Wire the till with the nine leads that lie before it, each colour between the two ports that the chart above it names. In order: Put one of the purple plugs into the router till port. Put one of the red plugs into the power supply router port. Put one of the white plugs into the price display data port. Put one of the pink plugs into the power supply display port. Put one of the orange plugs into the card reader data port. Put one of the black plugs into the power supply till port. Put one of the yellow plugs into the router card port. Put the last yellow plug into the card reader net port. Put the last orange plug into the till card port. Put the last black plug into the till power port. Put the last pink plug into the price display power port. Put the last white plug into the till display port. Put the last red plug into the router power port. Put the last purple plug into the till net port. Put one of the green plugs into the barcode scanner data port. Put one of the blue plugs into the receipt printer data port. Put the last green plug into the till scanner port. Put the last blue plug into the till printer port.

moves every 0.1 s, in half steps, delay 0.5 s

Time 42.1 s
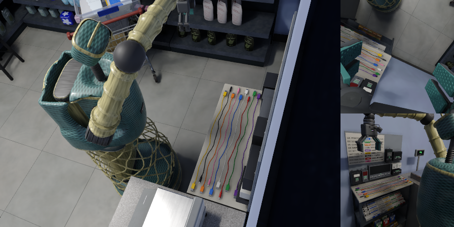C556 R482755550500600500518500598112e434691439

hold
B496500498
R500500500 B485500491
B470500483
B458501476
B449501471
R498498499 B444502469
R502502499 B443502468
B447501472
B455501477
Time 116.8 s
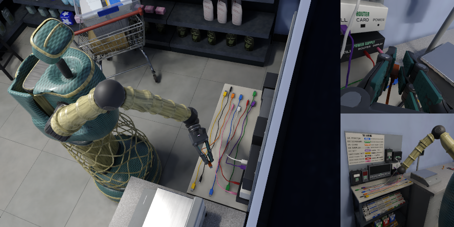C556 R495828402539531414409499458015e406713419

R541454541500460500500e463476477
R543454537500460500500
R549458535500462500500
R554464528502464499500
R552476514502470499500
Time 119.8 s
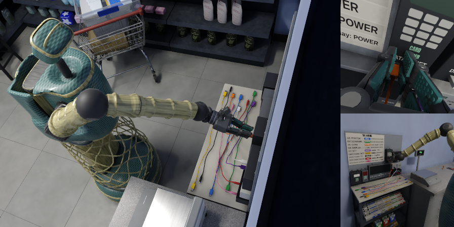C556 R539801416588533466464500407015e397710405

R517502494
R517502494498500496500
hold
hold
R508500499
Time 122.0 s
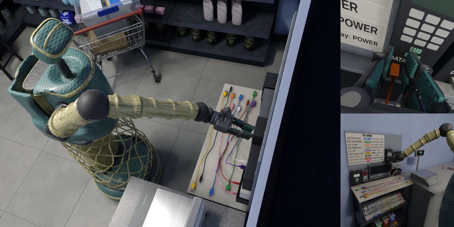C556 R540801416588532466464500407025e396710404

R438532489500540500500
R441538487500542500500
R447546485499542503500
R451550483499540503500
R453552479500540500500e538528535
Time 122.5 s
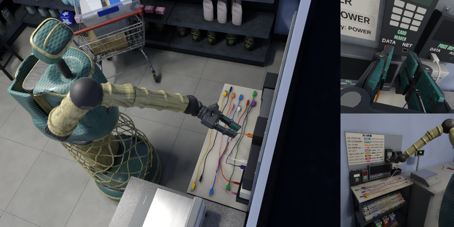C556 R520803418576531444441500419025e394703417

R454554477500542500500
R458556480500542500500
R462558480500540500500
R465558476500540500500
R467558475500540500500
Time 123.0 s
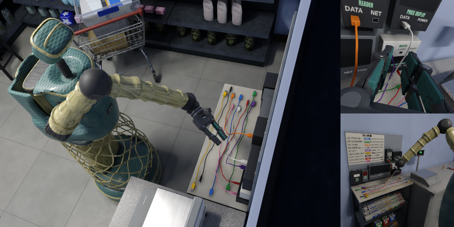C556 R506815413551531420416500446025e402707427

R468560477501540502500
R470562478501540502500
R473564479498540501500
R476564480498538501500
R478564481500538500500
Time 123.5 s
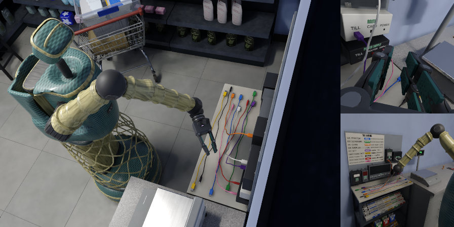C556 R495831407519532407402500480025e414719430

R482562484500538500500
R486556489500532500500
R490546493500524500500
R495524498500514500500
hold
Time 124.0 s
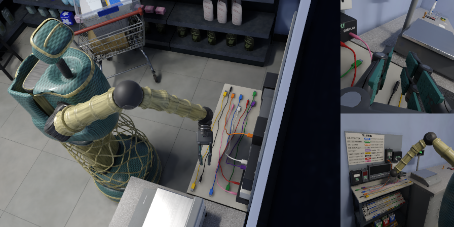C556 R489846402487531406401499513025e426737427

R500500500
hold
R500500500
hold
R492508493500498500491
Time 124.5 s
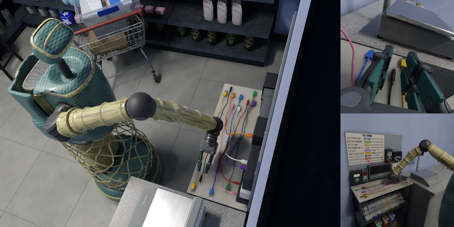C556 R486858399466531411407499536025e431748425

R481526478500496500500
R479536474500496500500
R489534485
R499528498
R501520502
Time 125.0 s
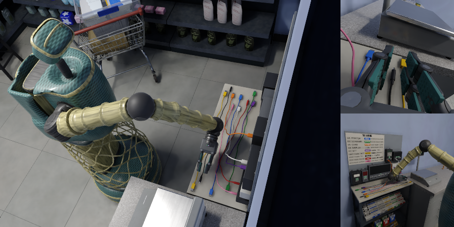C556 R486858399466531411406499535025e431748424

R498516501
R500510500
R500504500
hold
R500502500500500500484
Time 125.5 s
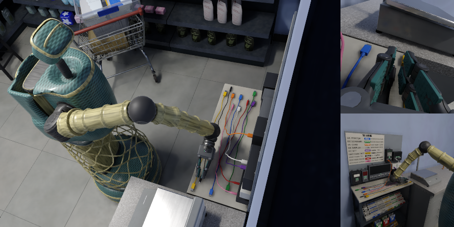C556 R483866395468531411406499533016e433752422

hold
hold
hold
hold
hold
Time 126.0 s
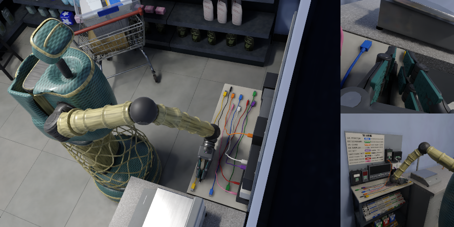C556 R483868395468531411406499533016e433753422

R501486502504492498500
R503474503505484498500
R506470504510476498500
R510476502513468499500
R512482503513464499500
R513484505511464500500
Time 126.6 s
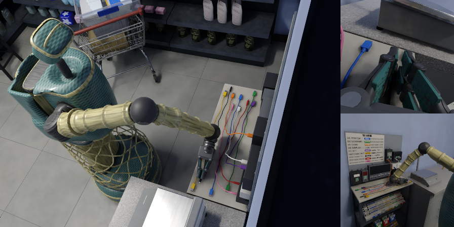C556 R483867395471532410405500531010e432752422

R515482504511464500500
R518482505509464500500
R518484505507464501500
R520486504506462499500
R521488503504462500500
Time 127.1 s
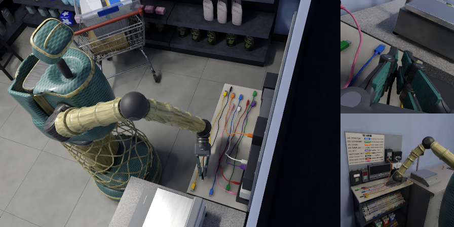C556 R486861396501542409400499499010e425738420

R521488503503462501500
R522488505502462499500
R522490505499464498500
R522492505497462499500
R524492504497462497500
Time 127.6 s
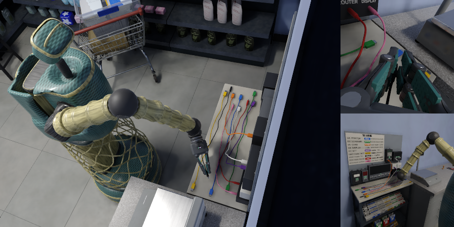C556 R492857397531547417407499464010e418728416

R521492503496464495500e486490484
R521492503495464494500
R523494503492462493500e487506453
R524496500494462492500e482520418
R522498499495464489500e479530400
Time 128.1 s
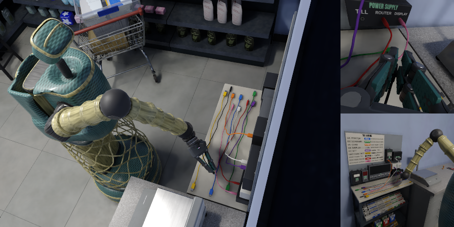C556 R498854399559545433425500434010e412723412

R522498499495464489500e475538391
R525496497495470489500e479536411
R524498496496476491500
R516498497498486495500
hold
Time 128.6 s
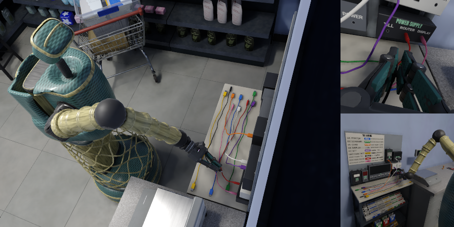C556 R504853400579538452448500414010e408726397

hold
R500500500
hold
hold
R526494490
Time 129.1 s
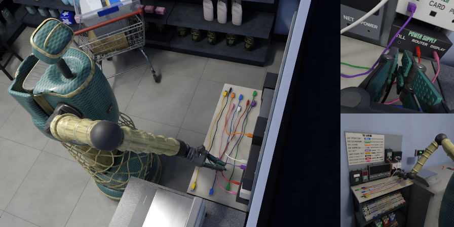C556 R508853399589532466464500407010e405731384

R551492481
R558494478e511510506
R553496480e512510508
R540496486e511510504
R528498489e507508501
R520498491
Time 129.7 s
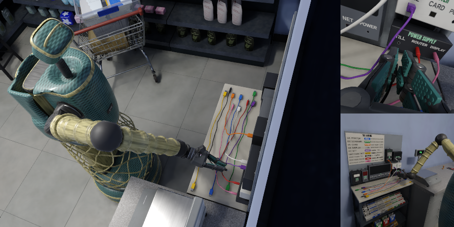C556 R512852398589531466464500407010e406733384

R515498493
R512498497
R512500497
hold
hold
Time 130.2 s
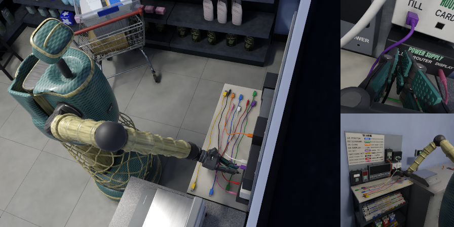C556 R524851393589532466464500407010e409735385

hold
R512500497
R517500494
R521500493
R523500492
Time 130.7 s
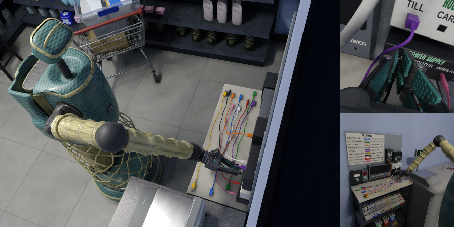C556 R526851393588532466464500407010e409736385

R517500494
hold
hold
R505500498
R498498501e501500502
